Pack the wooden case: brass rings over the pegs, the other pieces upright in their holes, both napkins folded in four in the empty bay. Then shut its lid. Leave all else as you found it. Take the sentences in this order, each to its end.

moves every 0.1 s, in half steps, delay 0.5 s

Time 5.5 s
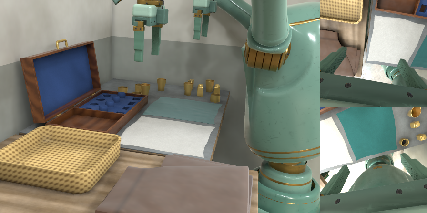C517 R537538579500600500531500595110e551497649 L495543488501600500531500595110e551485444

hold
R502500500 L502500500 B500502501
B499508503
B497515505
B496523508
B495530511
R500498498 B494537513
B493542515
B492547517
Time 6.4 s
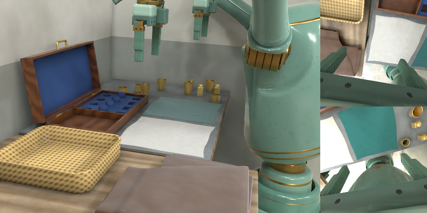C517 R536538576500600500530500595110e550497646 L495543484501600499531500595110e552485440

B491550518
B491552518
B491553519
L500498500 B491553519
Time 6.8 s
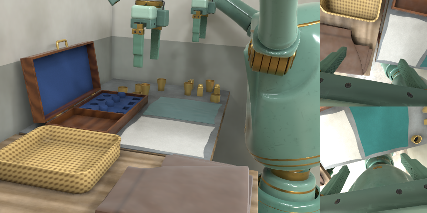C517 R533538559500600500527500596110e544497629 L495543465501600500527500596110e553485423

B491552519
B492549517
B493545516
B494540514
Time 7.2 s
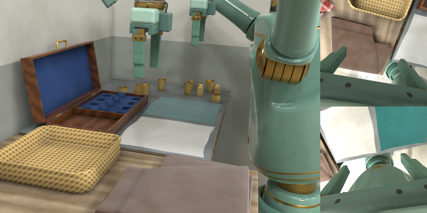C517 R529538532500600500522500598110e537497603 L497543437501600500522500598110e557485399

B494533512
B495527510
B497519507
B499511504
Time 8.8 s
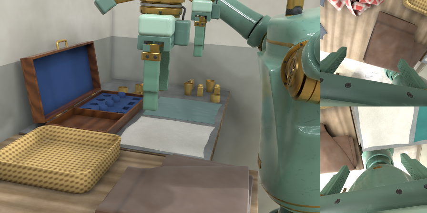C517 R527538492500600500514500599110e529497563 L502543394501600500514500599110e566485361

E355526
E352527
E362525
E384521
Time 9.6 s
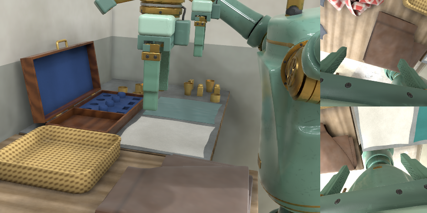C517 R527538492500600500514500599110e529497563 L502543394501600500514500599110e566485361

hold
hold
hold
hold
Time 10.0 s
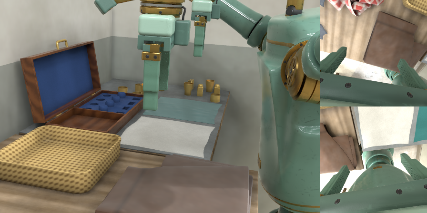C517 R527538492500600500514500599110e529497563 L502543394501600500514500599110e566485361

R494506518500506500500
R486512537502514501494
R479518557502522501500
R473522568503526502495
R469526577503530502500
R467528583503532502496
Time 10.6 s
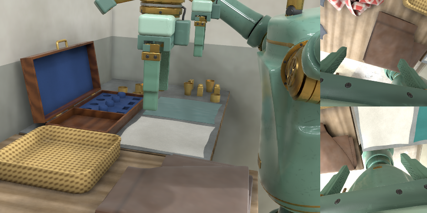C517 R527538492500600500514500599110e529497564 L502543394501600500514500599110e566485361

R468528584503532502500
R468528581503532502496
R468528581505532504500
R467528583505532504495
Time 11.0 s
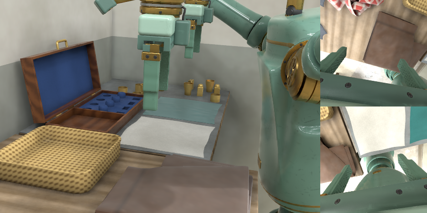C517 R522542504499600502530499595099e532501576 L502543394501600500514500599110e566485361

R467528586505532504500
R467528586503532502495
R465528584503532502500
R465528584505532504496
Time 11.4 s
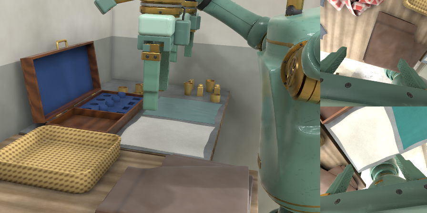C517 R515548522498600504551498586091e539506589 L502543394501600500514500599110e566485361

R465528584505534504500
R465528584504534505496
R467528583504532505500
R468526581503530502495
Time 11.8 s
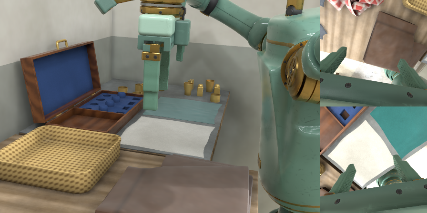C517 R508554539497600506569497572081e547510598 L502543394501600500514500599110e566485361

R468526581503532502500
R465528584505532504496
R465528584505532504500
R465528584505532504496
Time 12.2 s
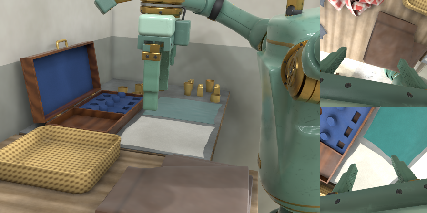C517 R501561557497600509585498553073e553515604 L502543394501600500514500599110e566485361

R467530583505532504500
R469536580505532504500
R472542576505532504500
R472550572506532502497
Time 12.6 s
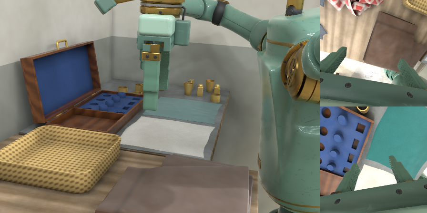C517 R494567574498599511594498533064e556519607 L502543394501600500514500599110e566485361

R477548563504530501500
R481542551504524501500
R485532539503518502500
R489522527503514502500
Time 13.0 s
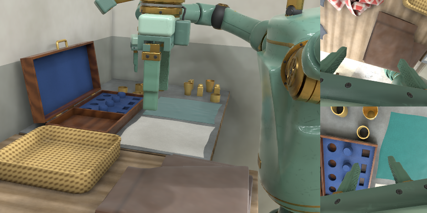C517 R487574591499599514599499510060e556523608 L502543394501600500514500599110e566485361

R495510514
R498502503
hold
hold
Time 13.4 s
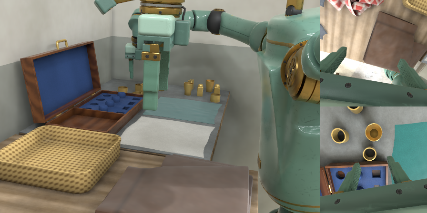C517 R483583603502599516600499490057e553527607 L502543394501600500514500599110e566485361

hold
hold
hold
R501498498
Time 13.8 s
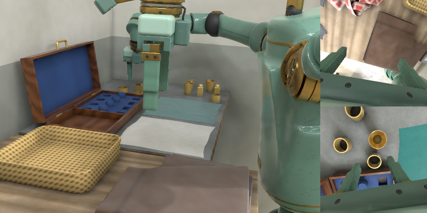C517 R482586606502599517599500486057e552528607 L502543394501600500514500599110e566485361

hold
R500498500
hold
R500500500
R501510496
R500522493500500500497
R499538492
R497548490
R499550492
R499544494
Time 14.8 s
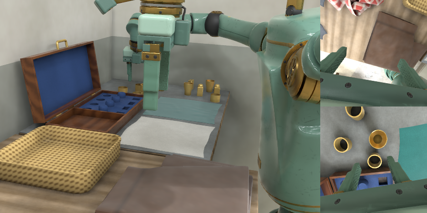C517 R482586605502599517599500486057e552528607 L502543394501600500514500599110e566485361

R501534498
R502526501500500500497
R502514501500500500497
hold
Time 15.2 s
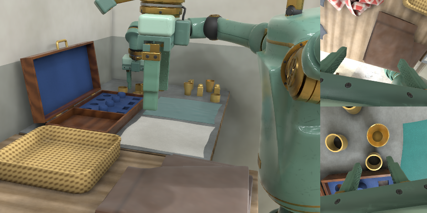C517 R481595603503598517599500486054e551532606 L502543394501600500514500599110e566485361

R501498498
hold
hold
hold
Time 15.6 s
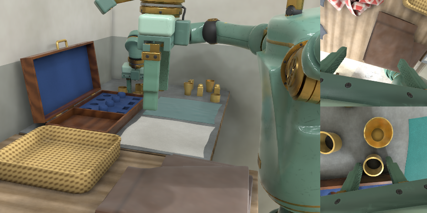C517 R481601603503598517599500486051e550535606 L502543394501600500514500599110e566485361

R500498500500500500495
hold
R501498498500500500495
hold
R502498501500500500495
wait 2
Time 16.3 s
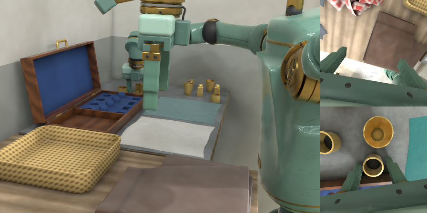C517 R481601603503599517599500486046e550535606 L502543394501600500514500599110e566485361

hold
R501500498500500500495
hold
hold
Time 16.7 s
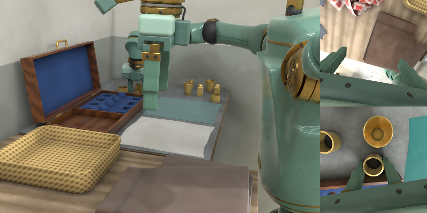C517 R481601603503599517599500486039e550535606 L502543394501600500514500599110e566485361

R500482500
R500460500
R498432499
R497420490
R487430465500502500500
R475452438500504500500
R465476418500506500500
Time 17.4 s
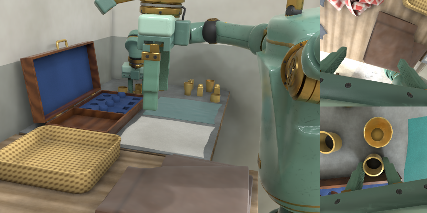C517 R481598603503599517599500486039e551533606 L502543394501600500514500599110e565485361

R461492410500506500500
R462498408500506500500
R462498408500504500500
R462498408500504500500
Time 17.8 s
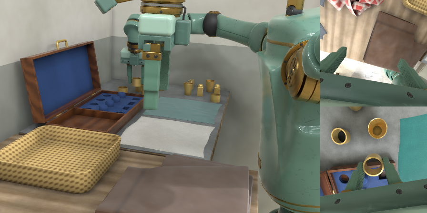C517 R478584596503599517599500485039e548527603 L502543394501600500514500599110e566485361

R463500406500506500500
R463500406500506503500
R464500409500506503500
R468506420
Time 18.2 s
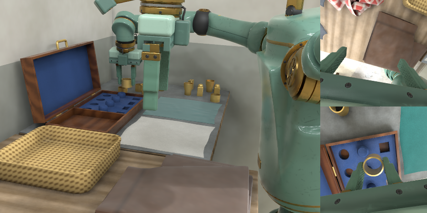C517 R470583578504598517598500480039e536526593 L502543394501600500514500599110e565485361

R476512433
R482514451
R490512464
R496508482
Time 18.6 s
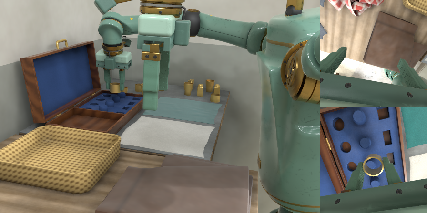C517 R462583559504598517597500476039e526526580 L502543394501600500514500599110e566485361

R499502494
hold
hold
hold
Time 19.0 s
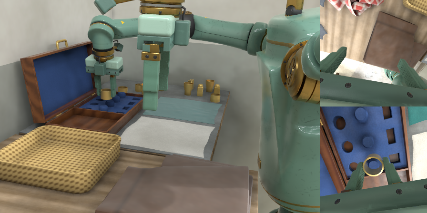C517 R458586547504598517597500476039e521528570 L502543394501600500514500599110e566485361

R498502499
R497504498
R496506495
R496506495
R498508496
R497508498
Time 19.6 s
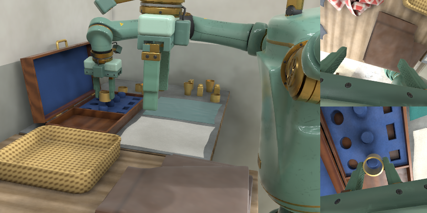C517 R458587546504598517597500476039e520529569 L502543394501600500514500599110e566485361

R498508499
R498508499
R501508498
R501508498
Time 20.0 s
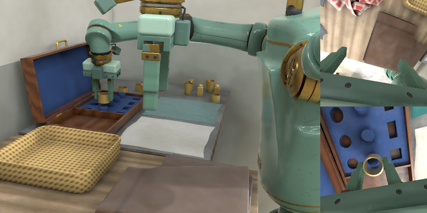C517 R457588545504598517597500476039e520530568 L502543394501600500514500599110e566485361

R502508501
R502510501
R502510501e499514502
R501510498
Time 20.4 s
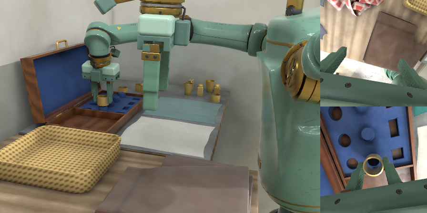C517 R456591545504598517597500476039e519531567 L502543394501600500514500599110e566485361

R501508498
R501508498
R502508501
R502508501
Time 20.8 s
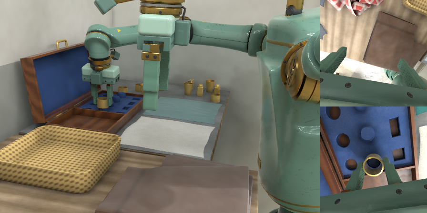C517 R456593545504598517597500476039e519533567 L502543394501600500514500599110e566485361

R500504500
hold
hold
hold
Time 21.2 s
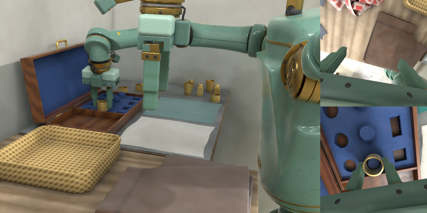C517 R456595545504598517597500476039e519535567 L502543394501600500514500599110e566485361

R502502501500500500511
hold
hold
R501498498
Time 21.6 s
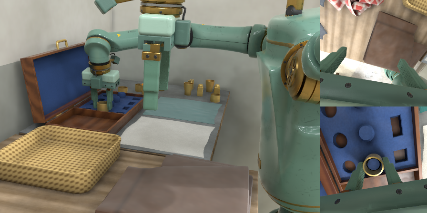C517 R456596545504598517597500476039e519535567 L502543394501600500514500599110e566485361

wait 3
R500480500
R502462501
R502440507
R503430515500498500500
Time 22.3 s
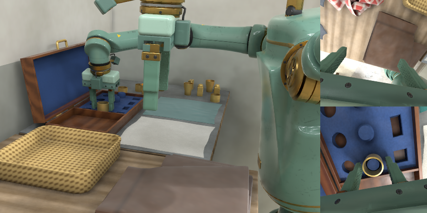C517 R457596545504598517597500476050e519535567 L502543394501600500514500599110e566485361

R504442531502488501500
R507466546503476500500
R509486557504468501500
R508494564504466501503
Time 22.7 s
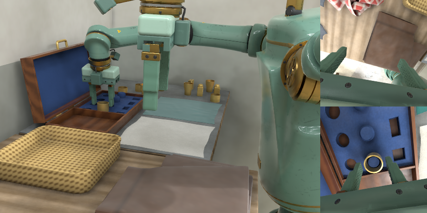C517 R457589546504598517597500476050e520531568 L502543394501600500514500599110e566485361

R512498567506468502500
R512496567506468502500
R512496567504468501500
R509498567504468501500
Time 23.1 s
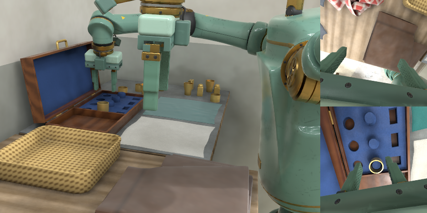C517 R458581554501598519600501490050e523525574 L502543394501600500514500599110e566485361

R509498567504468501500
R510498566504468501500
R510498566504468501500
R510498566506468502500
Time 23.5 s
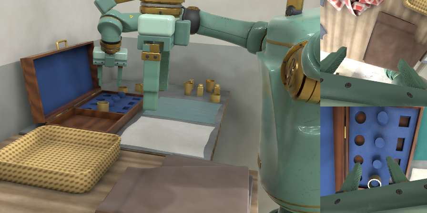C517 R460581568494597522599502514053e529524585 L502543394501600500514500599110e566485361

R512498567506466502500
R510498569505466504503
R510498569503468502500
R509496567504468501500
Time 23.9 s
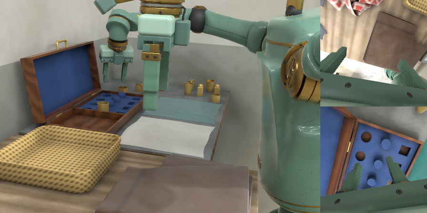C517 R461580582488597523593502537053e536523593 L502543394501600500514500599110e566485361

R510496566506468502500
R508498564506468502500
R508502562506468502500
R506508558503472502500
